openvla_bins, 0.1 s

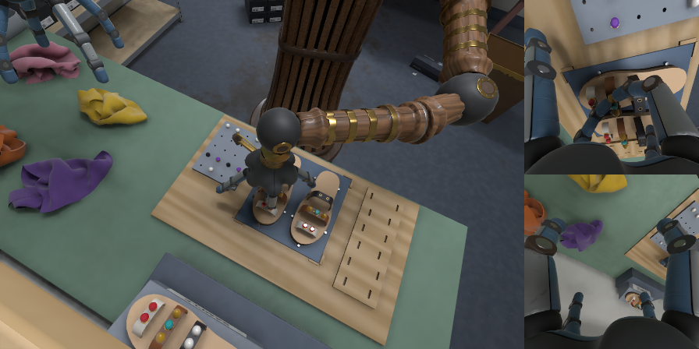R -402 -248 520, -8 65 75, 81 49 -33, 195, tips 0 -110 179, 109 0 179, 0 109 179, -109 0 179. L 15 38 711, -5 42 91, -9 -91 41, 10, tips 0 15 162, 134 0 168, 0 -15 162, -129 0 170. Camera 743, 6 -42 -91

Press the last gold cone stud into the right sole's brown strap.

128 128 128 128 128 128 255 128 128 128 128 128 128 128 128 128 128 128 128 128 129 129 128 128 128 0 128 128 128 128 128 128 128 128 128 128 128 128
